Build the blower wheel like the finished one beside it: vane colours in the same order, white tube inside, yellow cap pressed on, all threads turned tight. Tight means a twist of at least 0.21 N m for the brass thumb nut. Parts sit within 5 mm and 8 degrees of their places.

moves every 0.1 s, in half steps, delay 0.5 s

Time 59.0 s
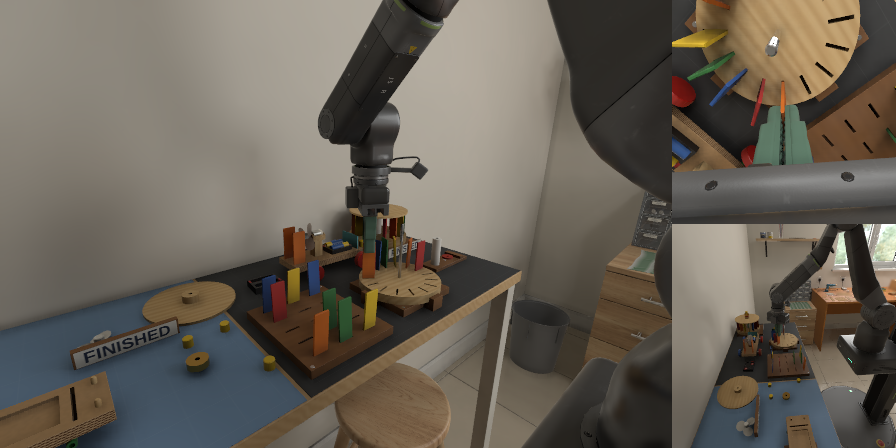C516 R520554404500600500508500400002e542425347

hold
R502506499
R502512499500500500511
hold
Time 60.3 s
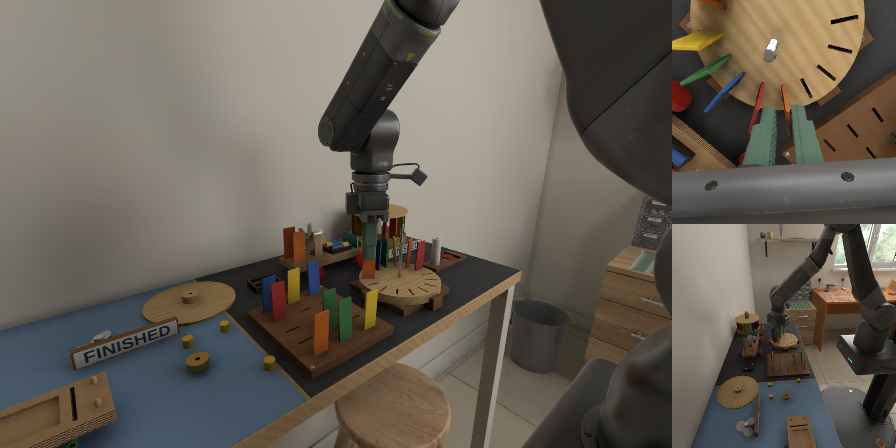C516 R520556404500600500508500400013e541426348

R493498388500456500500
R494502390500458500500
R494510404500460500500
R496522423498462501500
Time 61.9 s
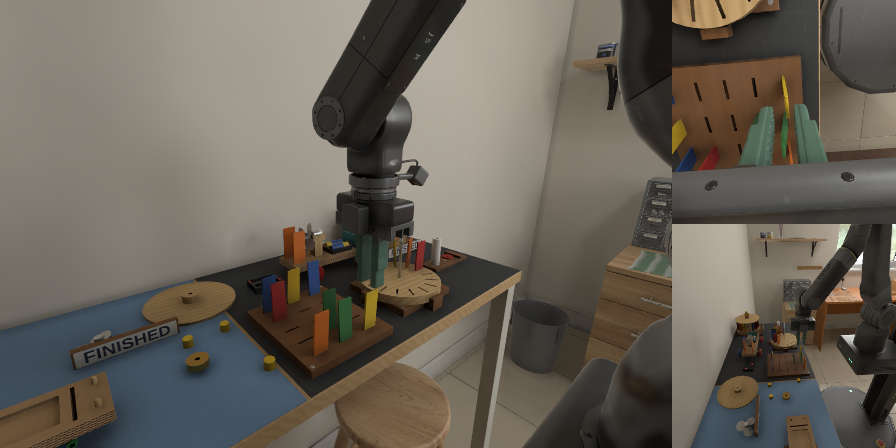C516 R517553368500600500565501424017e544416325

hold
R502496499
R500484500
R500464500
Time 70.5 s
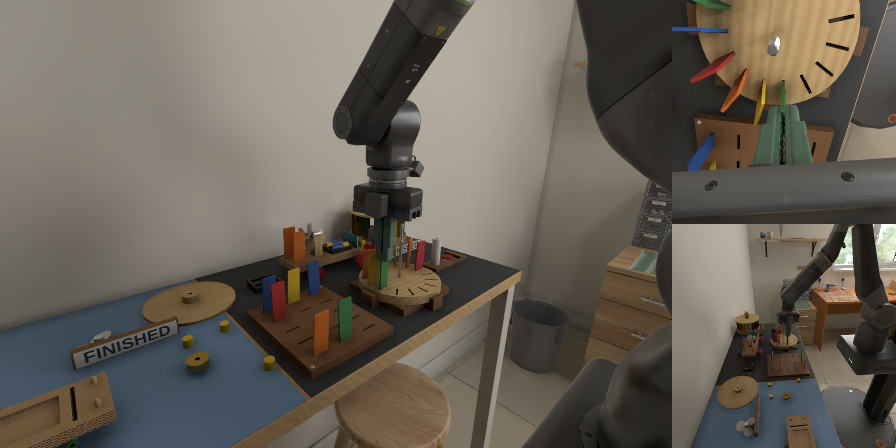C516 R526553393500600500579500439002e545421340

R500506500
R500512500500500500511
hold
R501502497
hold
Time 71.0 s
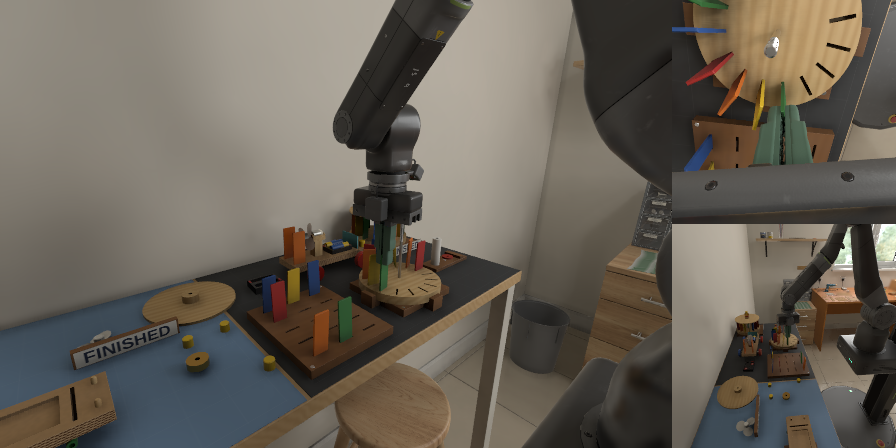C516 R526555393500600500579500439002e545421341

R502496499
R502482499
R497468499
R475454500500506500500
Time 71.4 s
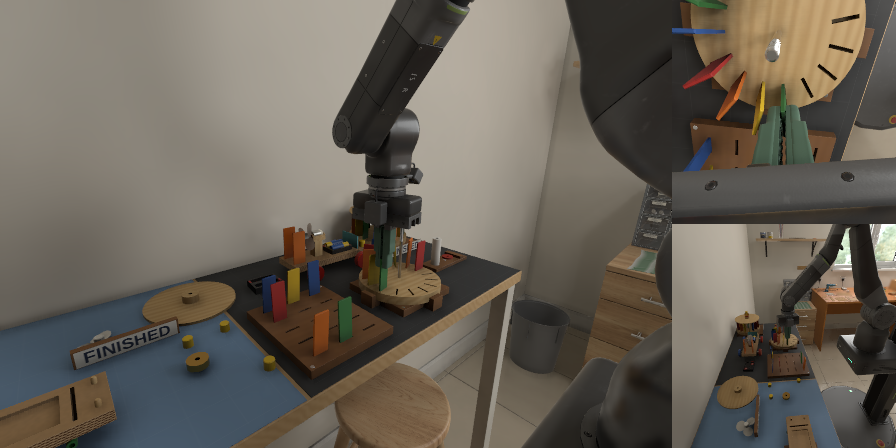C516 R526556393500600500579500439012e544422343

R446450501500514500503
R412466506500516500500
R391490508500516500505
R389510509500518500500
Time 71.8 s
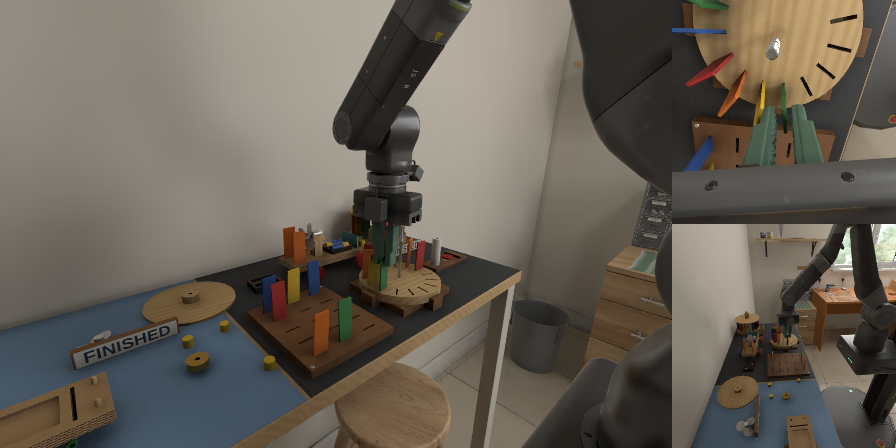C516 R526554393500600500579500439013e545421342

R403518508500516500500
R439524505501512502500
R475528500501508502500
R496518497
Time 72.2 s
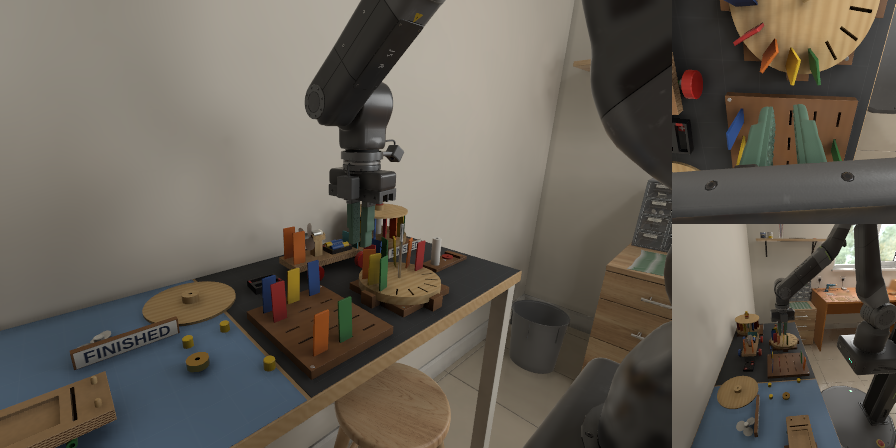C516 R512546394500600500573500432018e543420337

R502506499
hold
hold
hold
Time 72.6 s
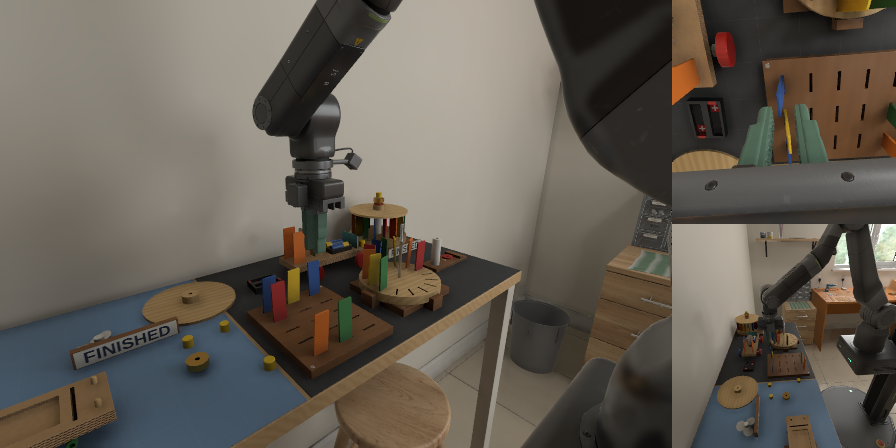C516 R494551395500600500565500424018e531426340

hold
R502514499
R502528499
R501534497
R501530497500500500482
R502518499
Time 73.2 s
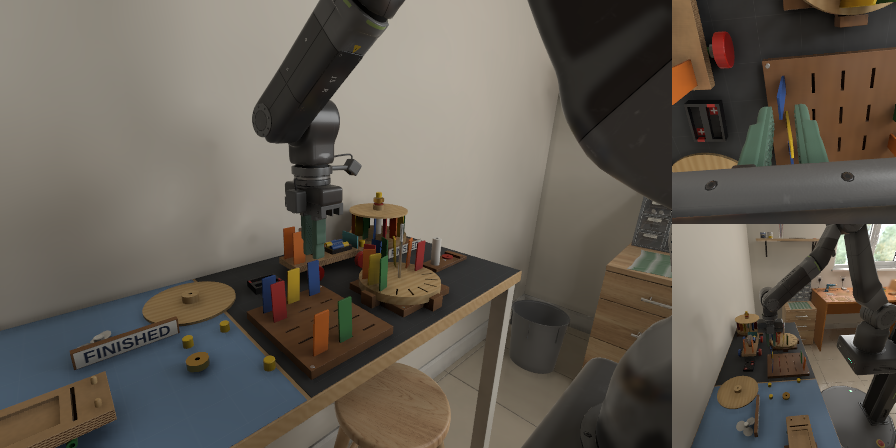C516 R494552395500600500565500424018e530427341

hold
hold
hold
hold
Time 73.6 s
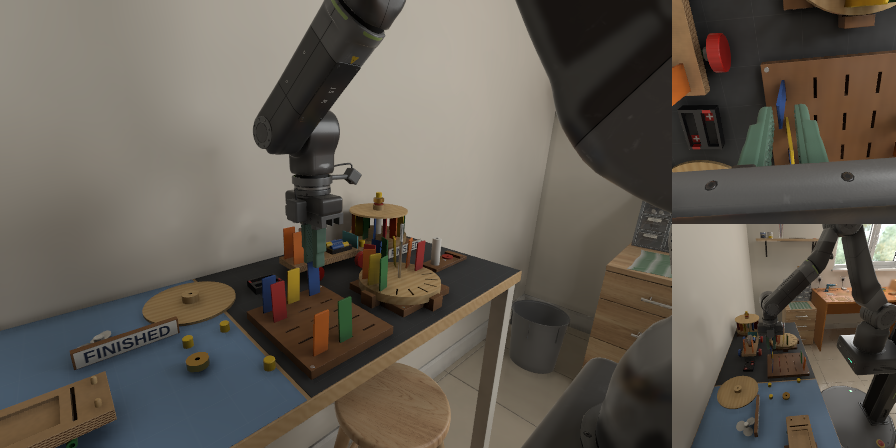C516 R494557395500600500565500424018e528430343

R499496498
R499484498
R502468499
R502438499500492500500
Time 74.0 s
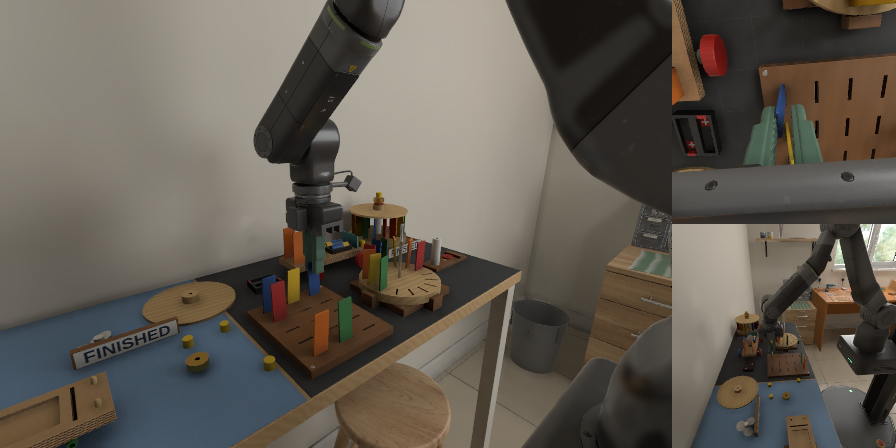C516 R494560395500600500565500424002e527431344

R504414498500482500500
R519402497500472500500
R540408495500468500500
R573438489500466500500
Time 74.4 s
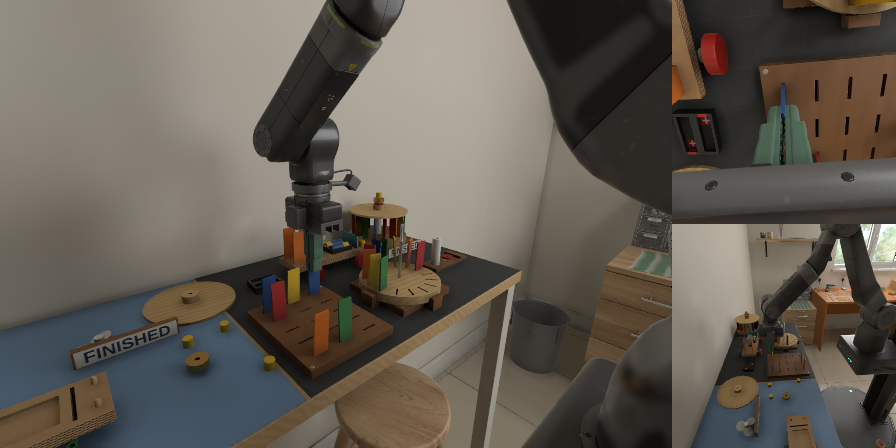C516 R494559395500600500565500424002e527430344

R603474484500468500500
R616492484500470500500
R616500484499470498500
R601520485499468498500
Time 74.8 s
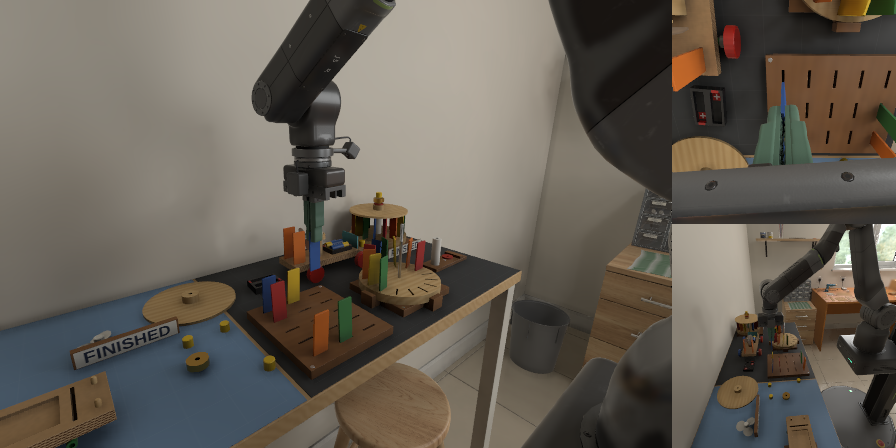C516 R495542395500600500574500433002e535423337

R579544488499466498500
R545562492501474497500
R516568496502484499500
R502556499500492500500
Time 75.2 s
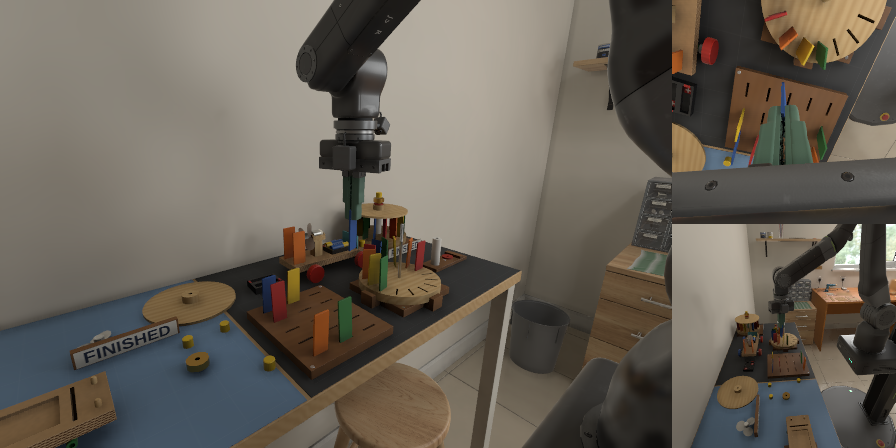C516 R515534392499600500588501452002e549416330

R500538500
R499518498
hold
hold
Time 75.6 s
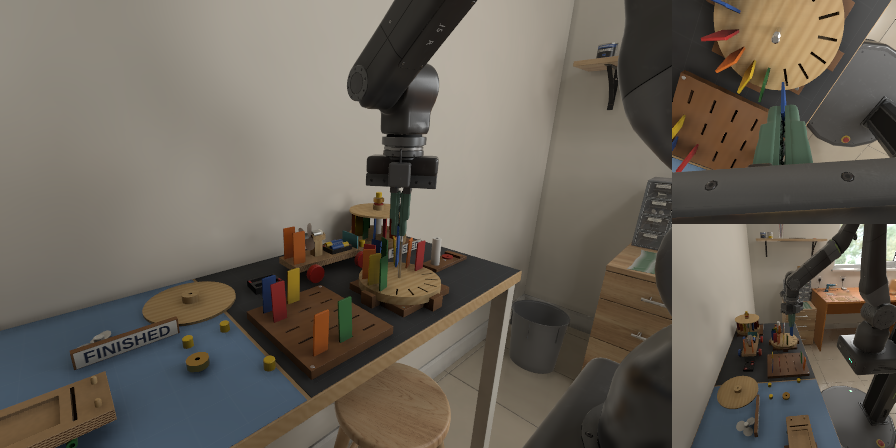C516 R532542390500600500596500473002e554415332

hold
R502504499
R502510499
R500512500
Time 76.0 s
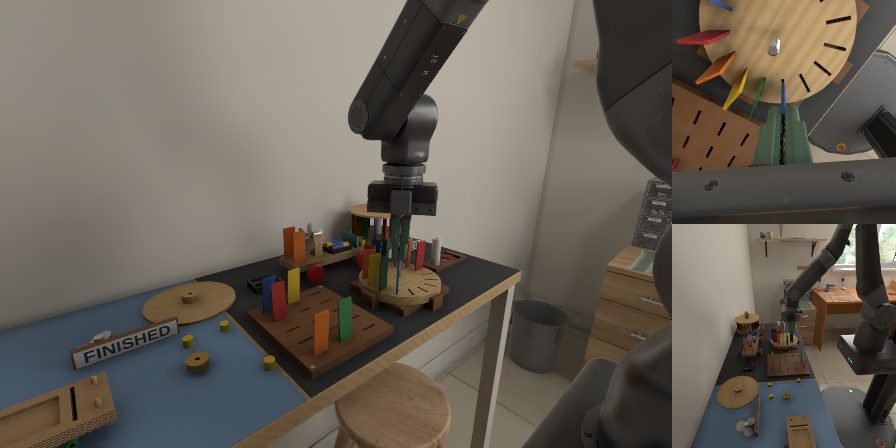C516 R532551390500600500597500477002e549418338

R499510498
R501508497
R501506497
hold
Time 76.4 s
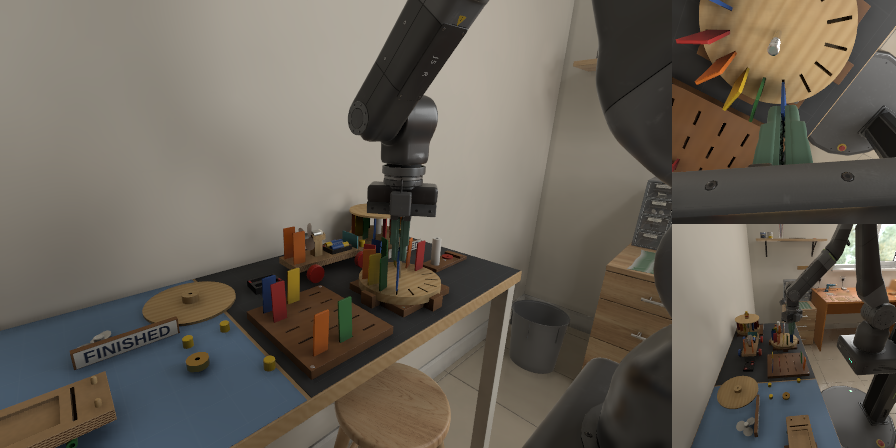C516 R532552390500600500597500477002e549418338

hold
hold
hold
R502500499
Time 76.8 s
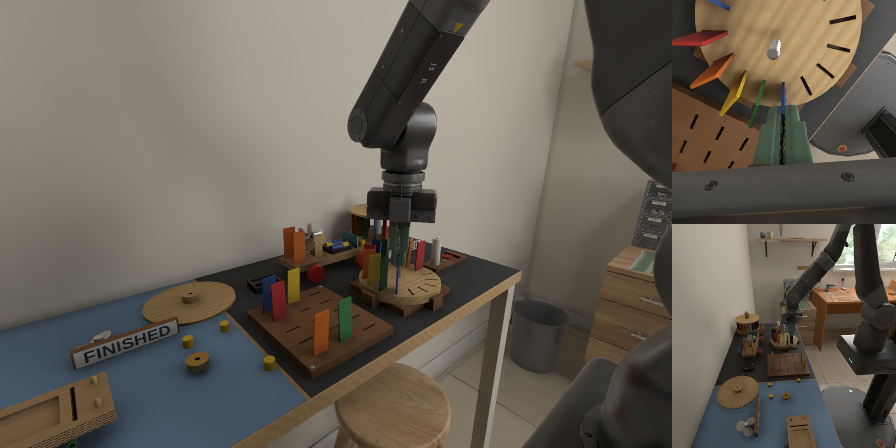C516 R532554390500600500597500477002e548420340

R502502499
R502508499
R499510498500500500511
R499506498
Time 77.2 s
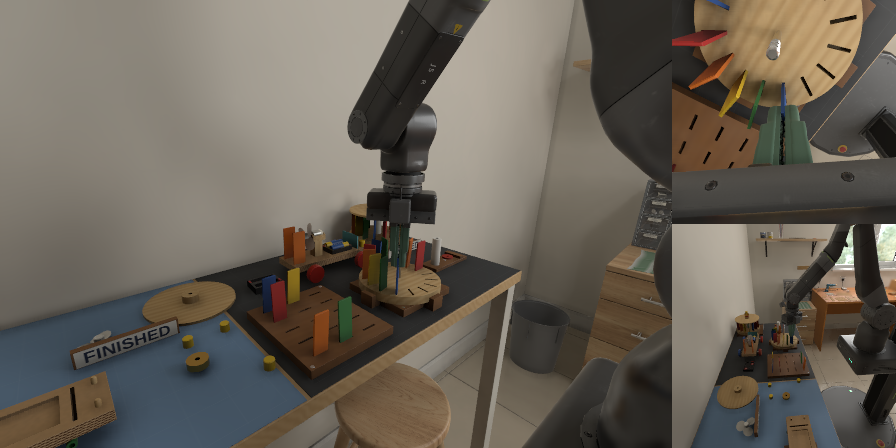C516 R532555390500600500597500476002e548420340

hold
hold
hold
hold
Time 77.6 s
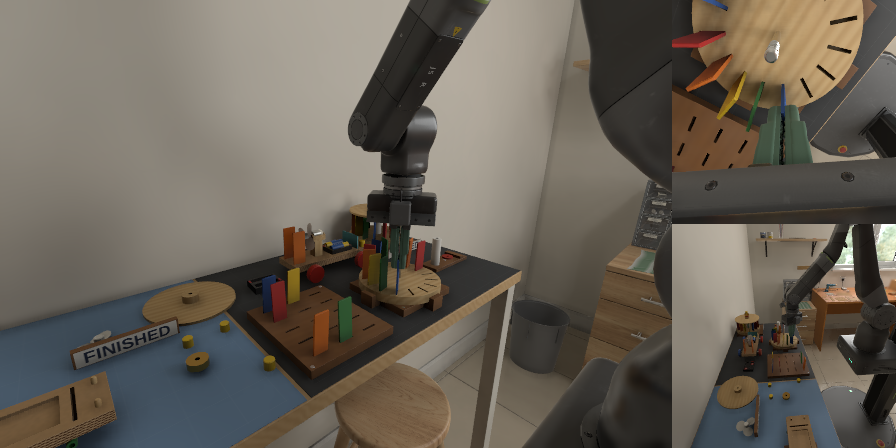C516 R532556390500600500597500476002e547420341

R502494499
R502482499
R495468496500504500500
R477452490500514500500
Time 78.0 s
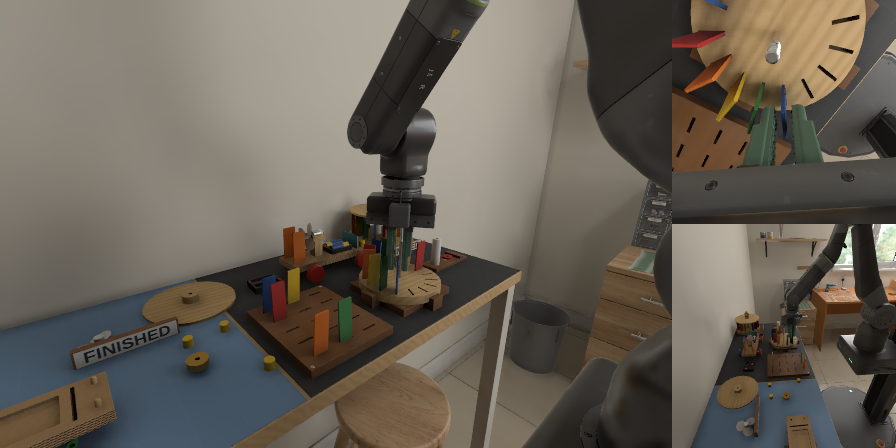C516 R532556390500600500597500476013e547421341

R453450484500522500503
R422470473500528500500
R400492465500532500500
R391500460500534500500
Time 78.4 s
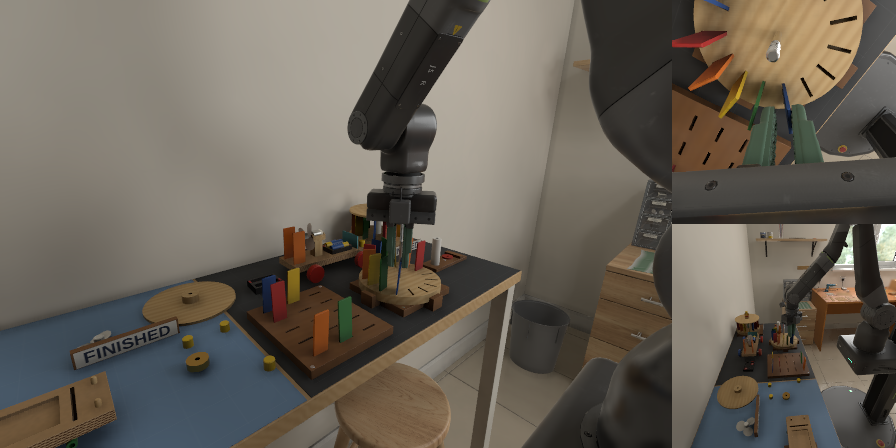C516 R532554390500600500597500476013e548420340

R391500460501534502500
R391498460501532502500
R395502463500532500500
R405512466498532501500
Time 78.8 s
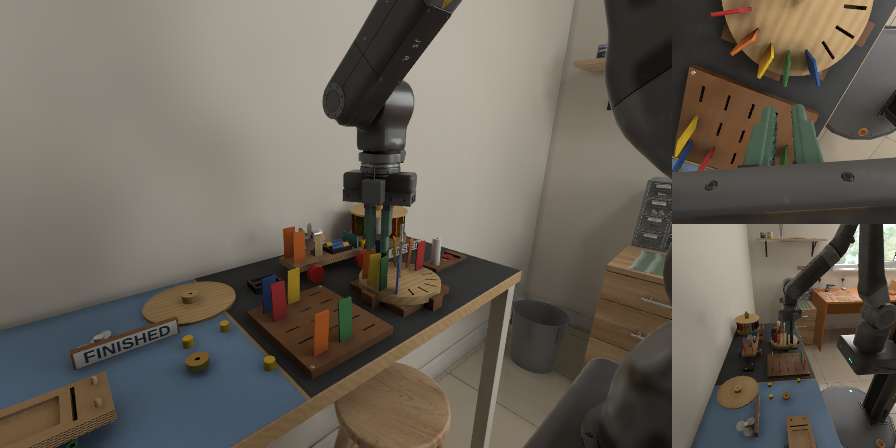C516 R519546386500600500591500460016e547417333

R424522472499530503503
R458526484501522502500
R486524494501512502500
R500514500
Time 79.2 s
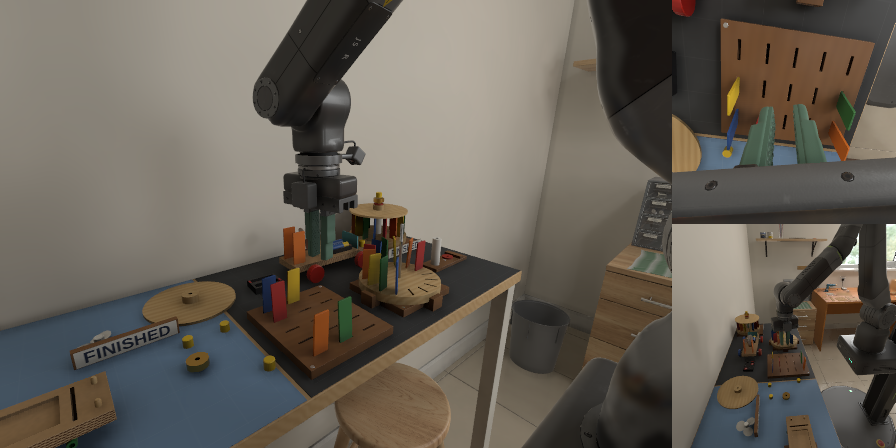C516 R495546377501600500579500438016e537420329

R502504499498502501503
R502498499500500500500
hold
hold
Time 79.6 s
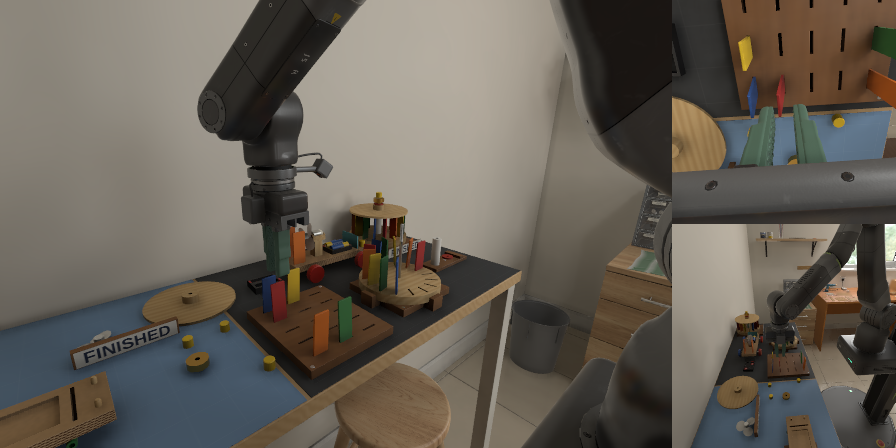C516 R482551373501600500566500424016e527424328

hold
hold
hold
hold
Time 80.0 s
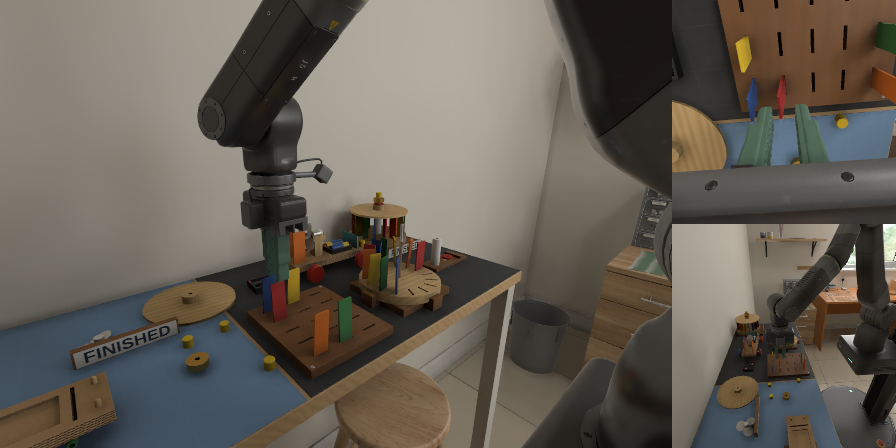C516 R481552373500600500565500424019e525425329

R504498500
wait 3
R502514499
R502528499
R502534499
R502532499500500500481
R504518498
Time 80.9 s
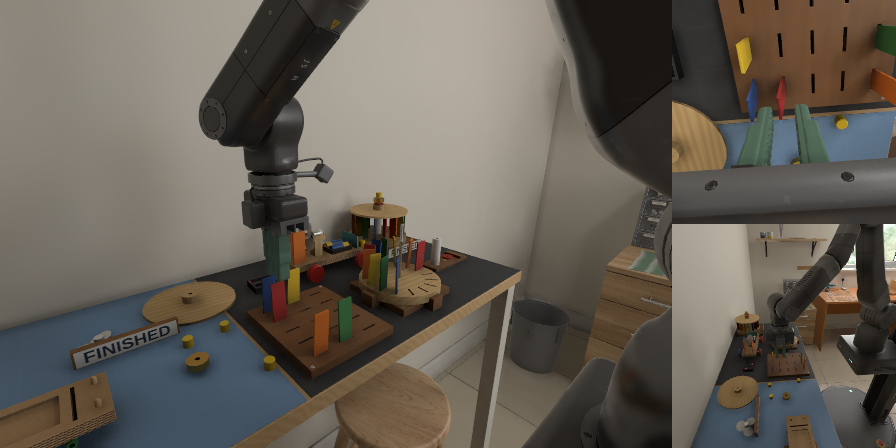C516 R482552373500600500565500424019e526425329

R504506498
R502498499
hold
hold
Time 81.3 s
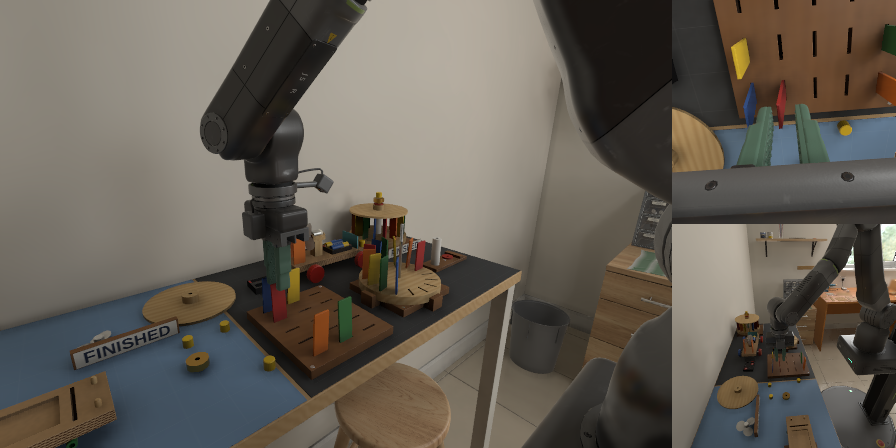C516 R482557373500600500565500424019e523427330

R502496499
R502482499
R502462499500498500500
R502430499500486500500
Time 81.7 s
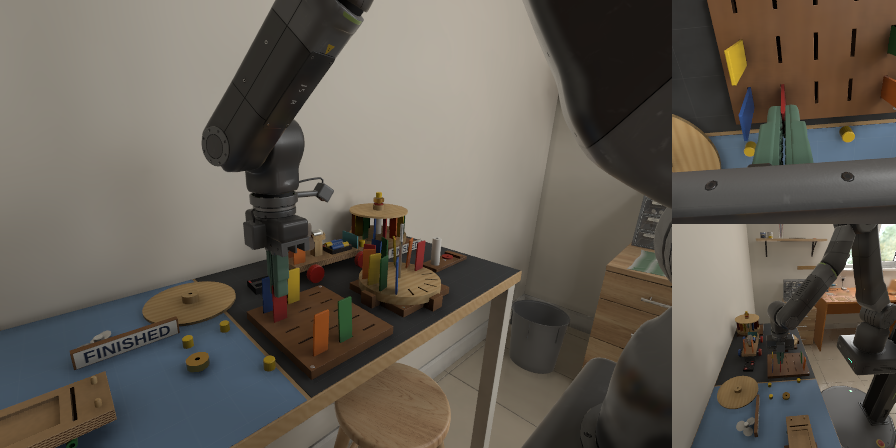C516 R482560373500600500565500424002e521428331

R507406501500472500500
R529402507500460500500
R559414517498454501500
R590448525498454501500
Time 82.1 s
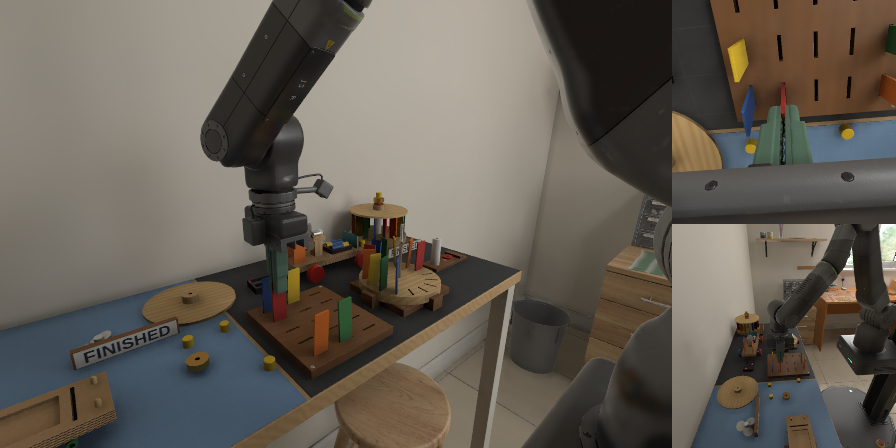C516 R482557373500600500565500424002e522428331

R612480532500458500500
R621496536502458499500
R621496536502458499500
R622496535501458497500
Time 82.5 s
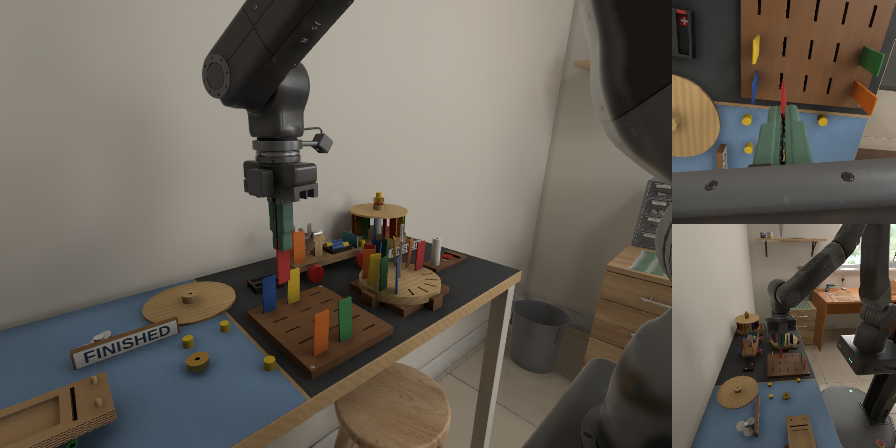C516 R486539374500600500581500441002e533420325

R621500536501458497500
R613516533501456497500
R596536528500454500500
R559560517500462500500
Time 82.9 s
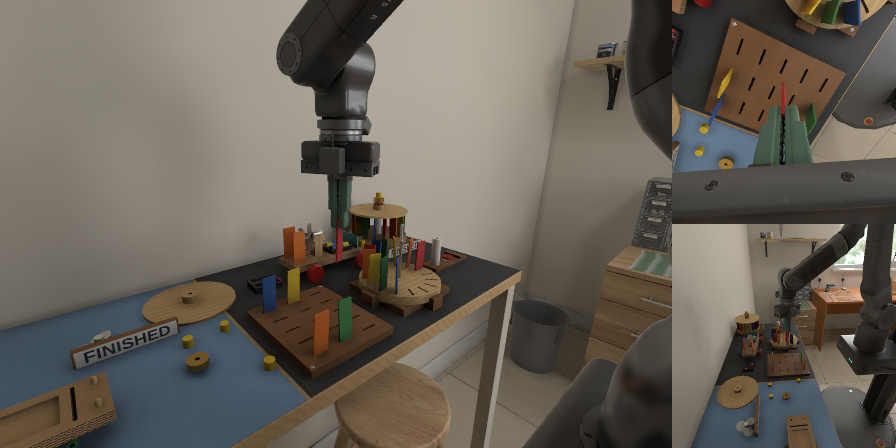C516 R509534381499600500595501470002e548414324

R522574507501474497500
R503564501
R499546498500496500500
R499522498
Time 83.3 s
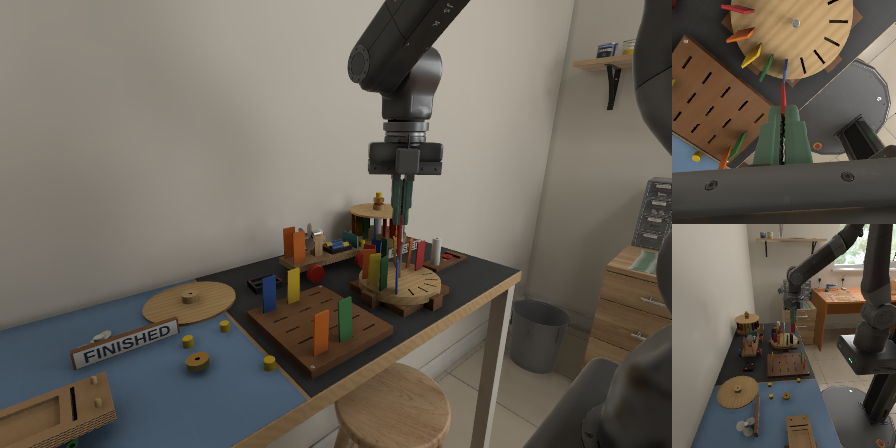C516 R534536388500600500600500502002e557413326

hold
hold
hold
R501500497
